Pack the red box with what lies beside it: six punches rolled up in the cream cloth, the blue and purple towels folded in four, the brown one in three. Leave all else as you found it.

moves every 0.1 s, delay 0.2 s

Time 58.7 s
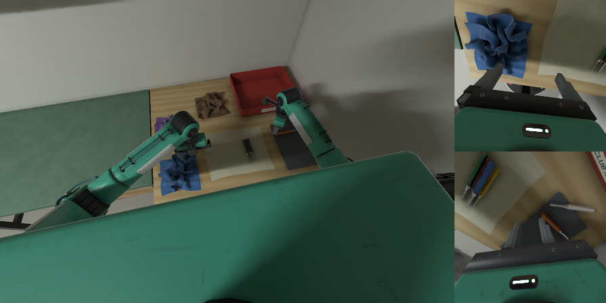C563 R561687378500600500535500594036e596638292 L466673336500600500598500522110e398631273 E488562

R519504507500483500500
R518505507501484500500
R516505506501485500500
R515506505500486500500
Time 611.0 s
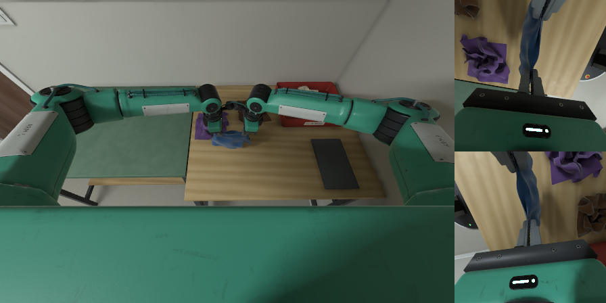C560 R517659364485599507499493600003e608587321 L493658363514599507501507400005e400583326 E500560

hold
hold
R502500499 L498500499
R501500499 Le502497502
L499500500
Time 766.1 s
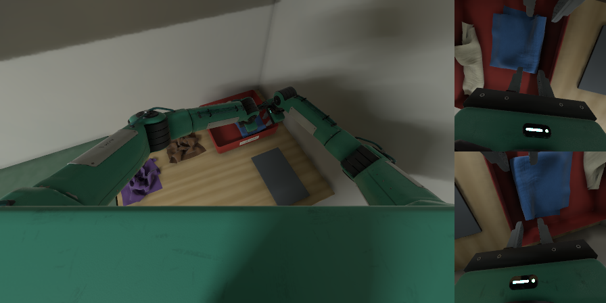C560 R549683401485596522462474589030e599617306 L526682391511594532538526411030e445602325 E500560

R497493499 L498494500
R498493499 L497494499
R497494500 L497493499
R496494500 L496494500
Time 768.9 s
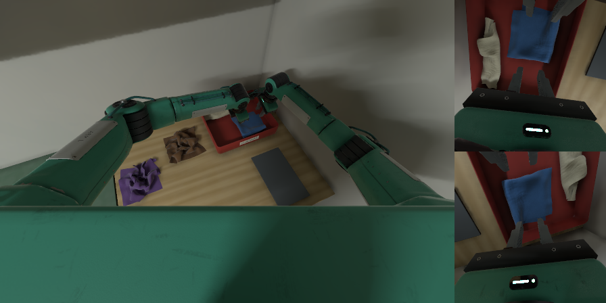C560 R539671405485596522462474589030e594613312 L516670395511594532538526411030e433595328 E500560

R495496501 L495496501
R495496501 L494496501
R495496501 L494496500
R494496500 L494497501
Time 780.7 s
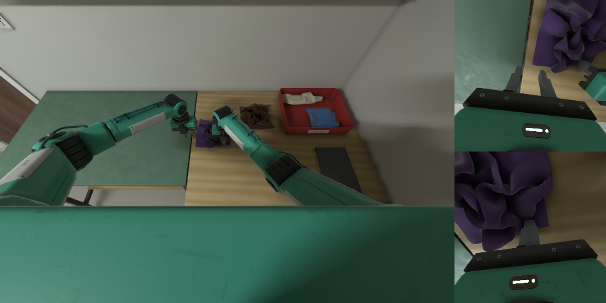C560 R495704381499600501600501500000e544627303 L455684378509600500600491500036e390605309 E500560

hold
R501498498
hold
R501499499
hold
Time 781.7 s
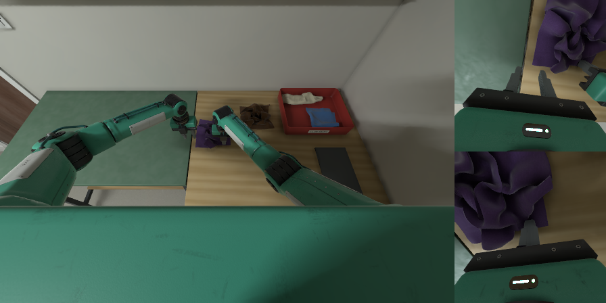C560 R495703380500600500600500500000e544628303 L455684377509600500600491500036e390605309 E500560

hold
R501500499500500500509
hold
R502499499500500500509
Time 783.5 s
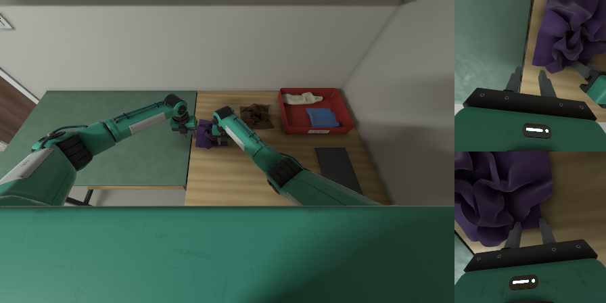C560 R495703379498600500600502500037e545629302 L455684377509600500600491500036e390605309 E500560

hold
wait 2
R500500499
R500502499
R501503498
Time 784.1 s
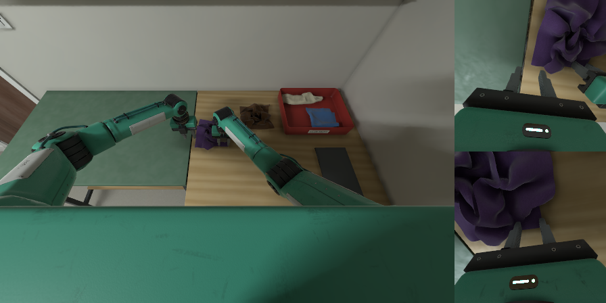C560 R495703378498600500600502500037e545629301 L455684377509600500600491500036e390605309 E500560

R501503498500500500497
hold
R502503498499500500497
hold
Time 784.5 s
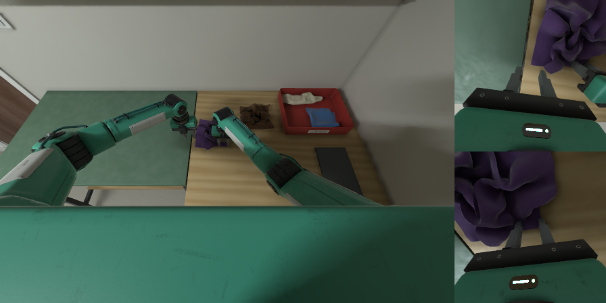C560 R494704379498600500600502500034e545629302 L455684378509600500600491500036e390605309 E500560

R502504498500500500494
R502503498
R503503498500500499495
hold
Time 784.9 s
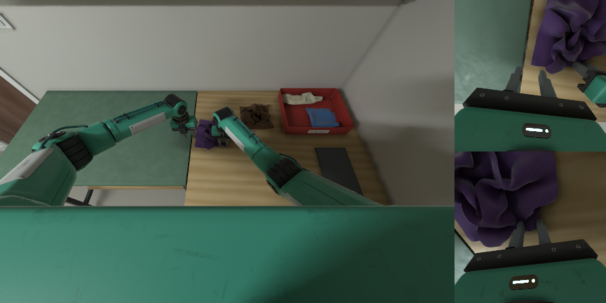C560 R494704379497600500600503500025e545629302 L455684378509600500600491500036e390605309 E500560

R502503498499500500494
hold
R503503497500500499495
hold
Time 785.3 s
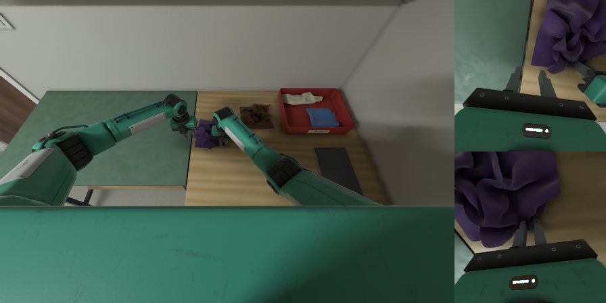C560 R494704379497600500600503500015e545629302 L455684378509600500600491500036e390605309 E500560

R503503498499501499497
hold
hold
R502504497
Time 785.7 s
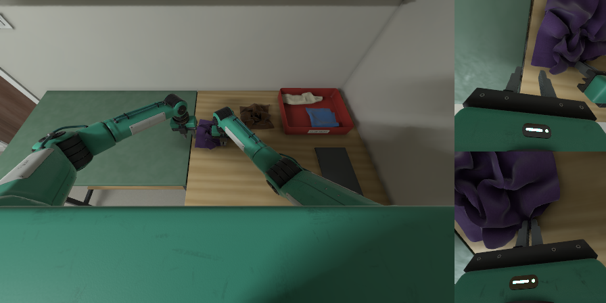C560 R494704379498600500600502500006e545629302 L455684378509600500600491500036e390605309 E500560

hold
R502503497
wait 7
R502504497
hold
hold
R502503498
hold
hold
hold
R502503497500500500500
hold
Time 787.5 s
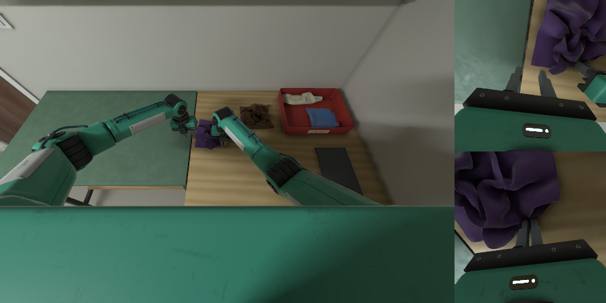C560 R494704379498600500600502500006e544629302 L455684378509600500600491500036e390605309 E500560

hold
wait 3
R502504498
hold
R502503497
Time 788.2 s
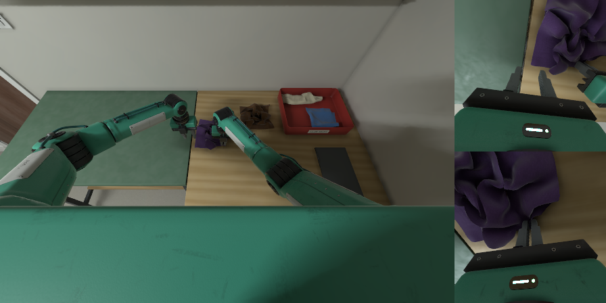C560 R494704379497600500600503500006e545629302 L455684378509600500600491500036e390605309 E500560

hold
hold
hold
hold
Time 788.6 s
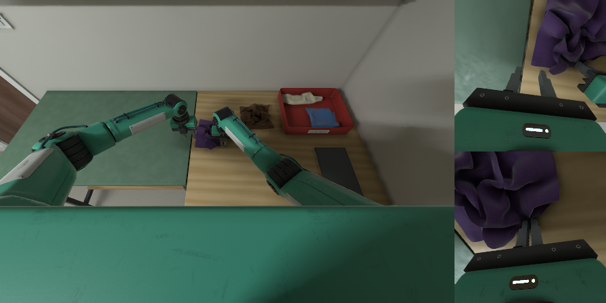C560 R494704379497600500600503500006e545629302 L455684378509600500600491500036e390605309 E500560

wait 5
R502504498
hold
R502503497
hold
hold
hold
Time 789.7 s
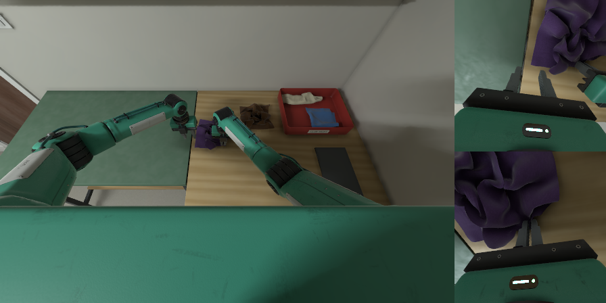C560 R494704379497600500600503500006e545629302 L455684378509600500600491500036e390605309 E500560

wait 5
R502504497
hold
hold
R502503498
hold
hold
hold
R502501498
R502502498
R502502497500500499495
hold
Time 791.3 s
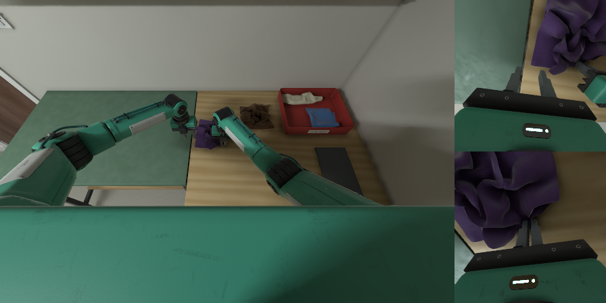C560 R494704379497600500600503500006e545629302 L455684378509600500600491500036e390605309 E500560

R502500498
R502499498499500500500
R502498498
R502496498
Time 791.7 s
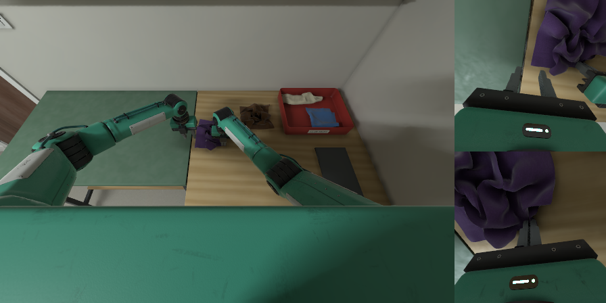C560 R494704379498600500600502500002e545629301 L455684378509600500600491500036e390605309 E500560

hold
hold
hold
hold
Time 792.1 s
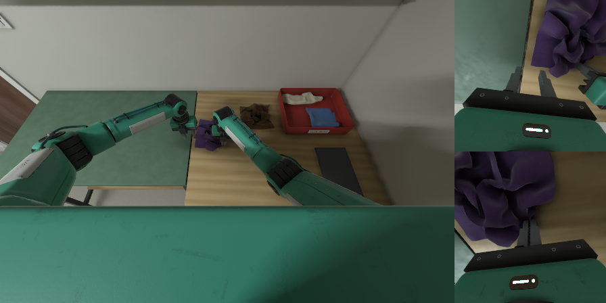C560 R494703378498600499600502500002e545629301 L455684377509600500600491500036e390605309 E500560

R503496499 L502500499
R505493499 L504501498500500501500
R509491499500500501500 L506502498500500502500
R511491499 L506502498
R513492499 L506502498500500502500
R515493499500500501500 L507503498500500502500
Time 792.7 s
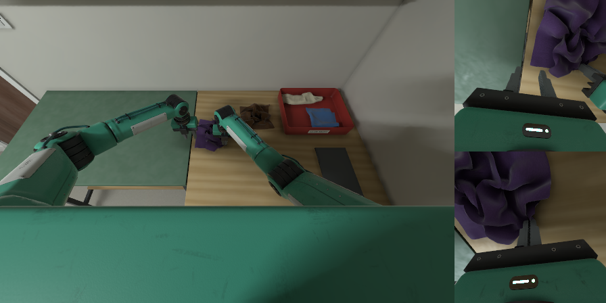C560 R496701378498600500600502500002e547630301 L456685377508600500600492500036e392606309 E500560

R517494499 L508503498500500502500
R517495499 L508503498500500502500
R518496499501500501500 L508503498501501503500
R517497499 L507503498
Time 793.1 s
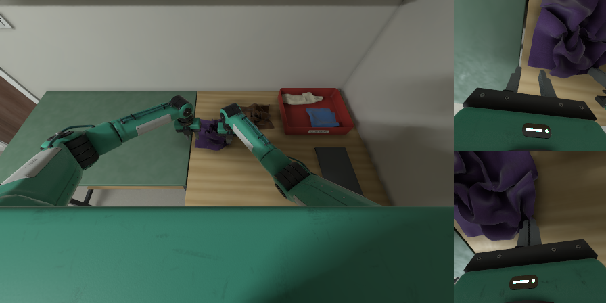C560 R502698378496600500600504500002e552632299 L458686377505600500600495500036e394606311 E500560

R516498498 L507503498500500502500
R514499498 L506502498
R512499499500500501500 L505501498500500502500
R510499499 L504501498
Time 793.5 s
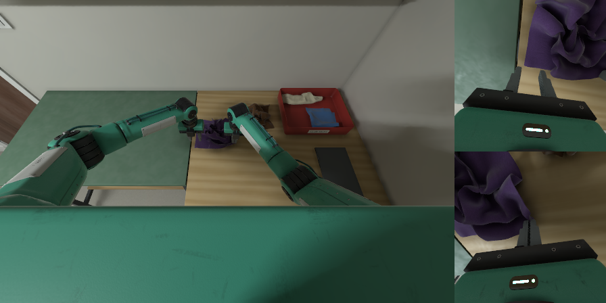C560 R509697378495600500600505500002e558634297 L461688376502600500600498500036e397607312 E500560

R505499499
L501500499
hold
hold
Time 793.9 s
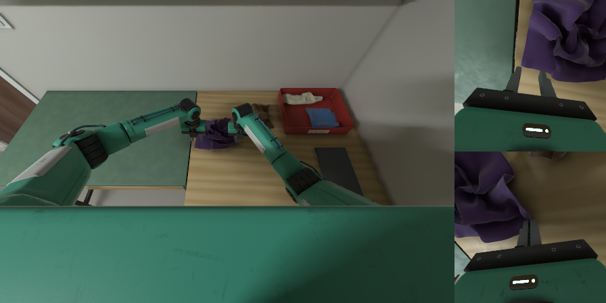C560 R513697378495600500600505500002e560635296 L463689376500600500600500500036e399608312 E500560

hold
L502502498500501500500
L502506498500502500500
L502510498500503500500
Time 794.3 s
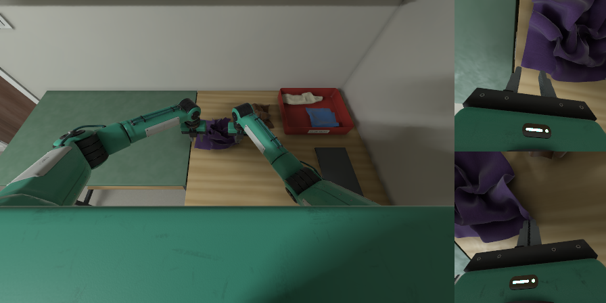C560 R513697378495600500600505500002e561635296 L463689376500600500600500500036e399608312 E500560

L502512498500503500500
L503514497500504500500
L503514497500504500500
L503514497501504500500
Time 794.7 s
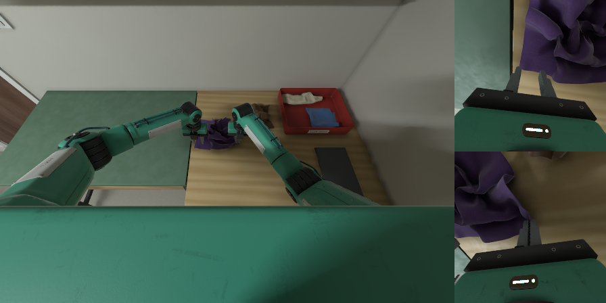C560 R513697378495600500600505500002e560635296 L464694376501600500600499495036e401609312 E500560

L503513498501504500500
L502510498500503500500
L502507498500502500500
L501504499
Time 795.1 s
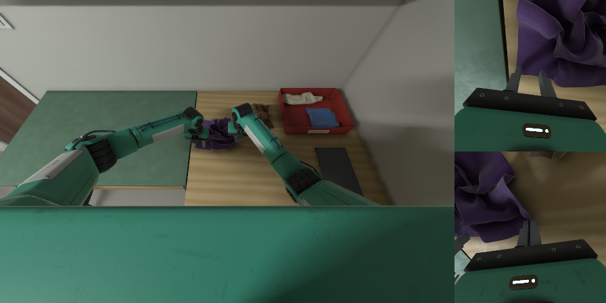C560 R513697378495600500600505500002e560635296 L465700375501600500599499489036e403612311 E500560

L501501499
hold
hold
L500499499
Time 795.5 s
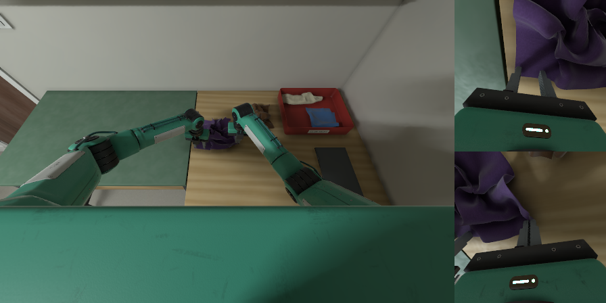C560 R513697378495600500600505500002e560635296 L465702375501600500599499488036e405613311 E500560

L500500499
L500502499
L501503499
L501502499
L500503499
L500503499500500500496
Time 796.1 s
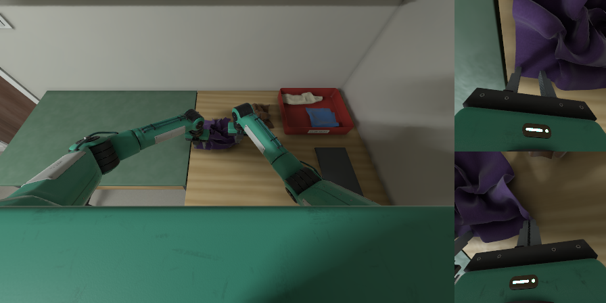C560 R513697378495600500600505500002e560635297 L465703375501600500599499488036e405613311 E500560

hold
L500502498
hold
L500502498500500500494
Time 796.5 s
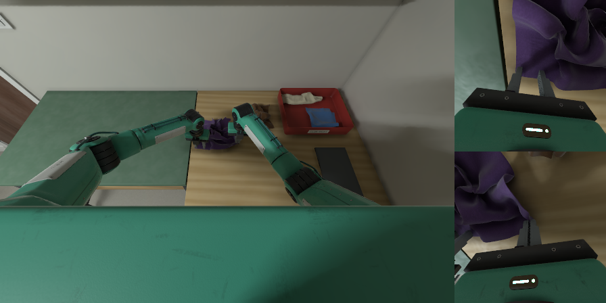C560 R513697379495600500600505500002e560635297 L465703375501600500599500488033e405613312 E500560

hold
L500502498500500500494
hold
L500502498500500500495
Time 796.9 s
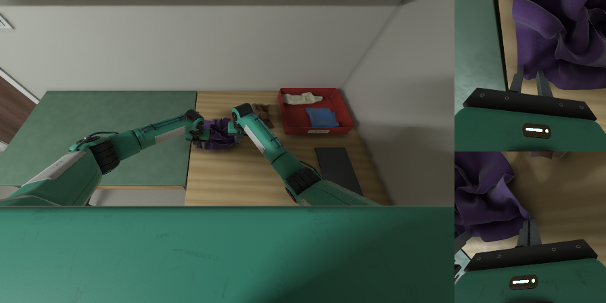C560 R513697378495600500600505500002e560635297 L465703375501600500599500488027e405613311 E500560

hold
L500503498499500500494
hold
L500502499500500500497
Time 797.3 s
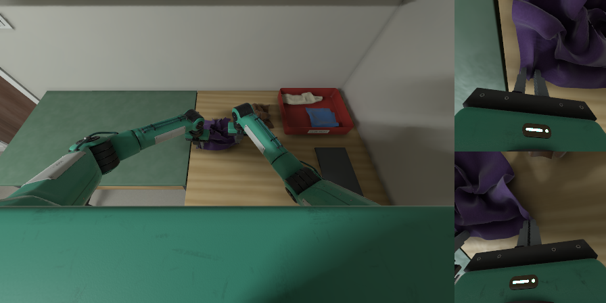C560 R513697378495600500600505500002e560635297 L465703375501600501599499488016e405613311 E500560

hold
L500502498500500501495
hold
hold
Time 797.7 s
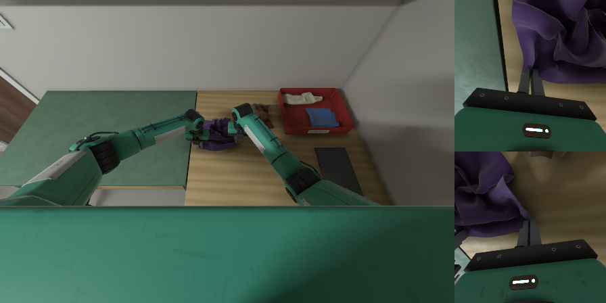C560 R513697378495600500600505500002e560635297 L465703375501600500599499488005e405613311 E500560

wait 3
L500500499
L500502498
hold
L500501498
L500499498
L500498498
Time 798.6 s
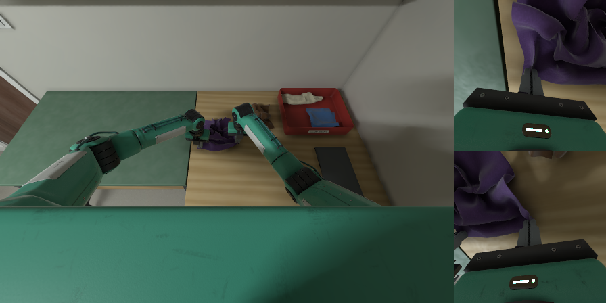C560 R513697378495600500600505500002e560635297 L465703375500600500599500488002e405613311 E500560

L500497499
L501495499
hold
hold
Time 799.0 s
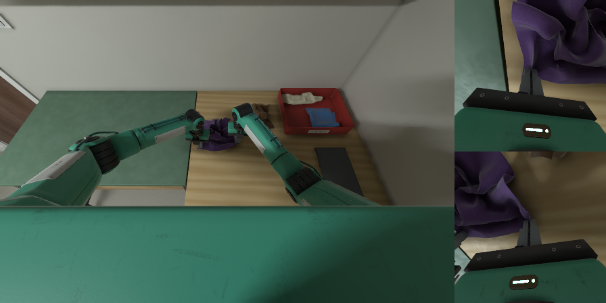C560 R513697378495600500600505500002e560635296 L465702375500600500599500488002e405613311 E500560

hold
hold
R501492499 L500492499
R501485498 L501484499
R501480498 L501478500500499500500
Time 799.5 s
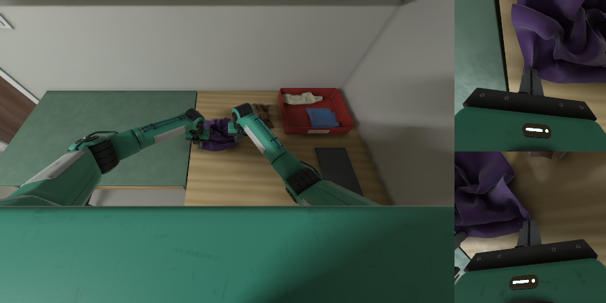C560 R513697378495600500600505500002e560635296 L465702375500600500599500488002e405613311 E500560

R502477497 L501476499
R503474496500500499500 L501473499500499500500
R503472495 L502470498500499500500
R503469495 L503467497
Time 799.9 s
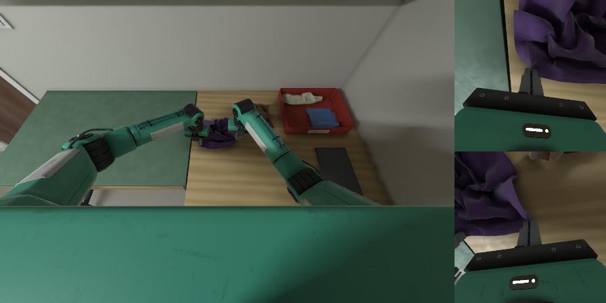C560 R513691378495600501600505500002e562635296 L465695375500600500599500489002e402610312 E500560

R504467494 L503465496500499500500e493486506
R506465493 L505462496500498500500e493485507
R507465491500500499500 L505462494e494487506
R507464490 L505461493499498500500e494488505
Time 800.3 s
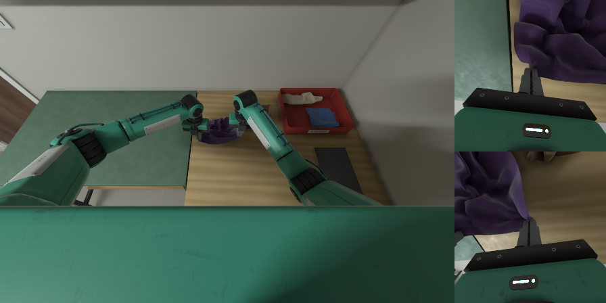C560 R514677376496600501600504500002e564635296 L466680374500600500600500490002e397606313 E500560

R506463489 L506461491e495487505
R507463487499500499500 L506460490500498500500
R508463486e509493508 L506460488
R508464486500500499500e530483517 L507461487500499500500
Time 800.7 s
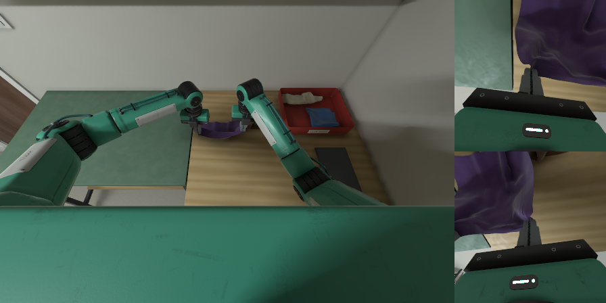C560 R517661372496600501600504500002e567634297 L468664371500600500600500493002e394600315 E500560

R508465484e546472524 L507462486499498500500
R509467482e547468524 L508463484
R509468481499500500500e540469521 L507465482500499500500
R508471480e534471517 L506468481500499500500
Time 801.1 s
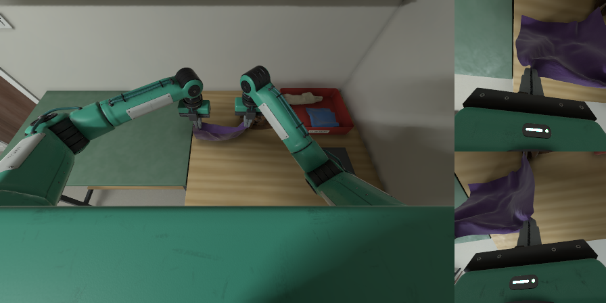C560 R520648367498600501600502500002e579628303 L471650367501600500600499495002e392595316 E500560

R506473479e528472514 L505470481500498500500
R505475478499500500500e524475511 L505473479
R505478478e520478509 L505476479
R504483479500500500500e516482506 L505480479500499500500
